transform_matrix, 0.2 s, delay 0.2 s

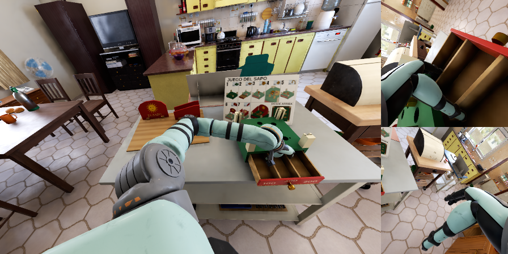R 444 -121 534, 0 0 -100, 100 0 0, 81, tips 13 -10 103, 18 89 104, 3 90 105. L 553 246 66, 14 20 -97, -89 45 -4, 80, tips 12 8 104, 17 -85 105, 3 -83 106. Base. Head 64 36. Camera 100 79 575, 27 73 -63, 89 -44 -12
right matrix: 0.000 1.000 0.003 0.444 1.000 0.000 -0.002 -0.121 -0.002 0.003 -1.000 0.534; gripper: 0.081; thumb: 0.013 -0.010 0.103; index: 0.018 0.089 0.104; middle: 0.003 0.090 0.105
left matrix: -0.428 -0.892 0.145 0.553 -0.871 0.450 0.196 0.246 -0.240 -0.042 -0.970 0.066; gripper: 0.080; thumb: 0.012 0.008 0.104; index: 0.017 -0.085 0.105; middle: 0.003 -0.083 0.106
base: 0.000 0.000 0.000
head: 1.118 0.632

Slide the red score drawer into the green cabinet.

right matrix: 0.000 1.000 0.003 0.444 1.000 0.000 -0.003 -0.121 -0.002 0.003 -1.000 0.534
left matrix: -0.428 -0.893 0.143 0.553 -0.872 0.449 0.197 0.246 -0.240 -0.040 -0.970 0.074; gripper: 0.081; thumb: 0.012 0.010 0.104; index: 0.017 -0.087 0.105; middle: 0.003 -0.087 0.107
head: 1.115 0.632
